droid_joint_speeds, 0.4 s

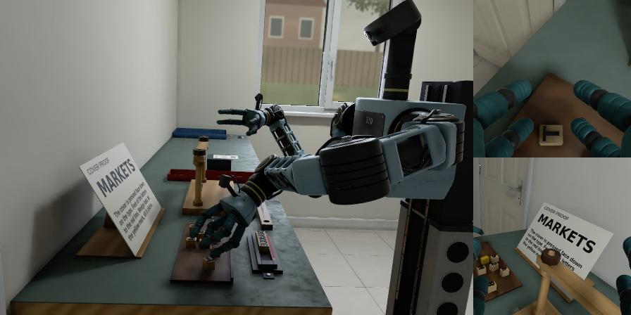R joints 10 18 38 127 -89 86 -135, 453 -280 283, 67 74 -7, 74 -65 19, 112, tips 19 -66 131, 19 66 131, -19 66 131, -19 -66 131. L joints 84 42 -104 120 -152 98 23, 521 206 72, 67 41 -61, 52 -85 0, 33, tips 19 25 131, 19 -25 131, -19 -24 131, -19 25 131. Torso joints 647. Base. Camera 496 932 403, -4 -98 -19, -100 3 5

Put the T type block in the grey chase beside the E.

[0.00, 0.00, 0.00, 0.00, 0.00, 0.00, 0.00, 0.00, 0.000, 0.000, 0.000, 0.000, 0.000, 0.000, 0.000, 0.000, 0.000, 0.000, 0.000, 0.000, -0.05, 0.00, -0.03, -0.03, -0.05, -0.05, 0.04, 0.70, 0.000, 0.000, 0.000, 0.000, 0.000, 0.000, 0.000, 0.000, 0.000, 0.000, 0.000, 0.000, 0.000, 0.000, 0.000, 0.000]
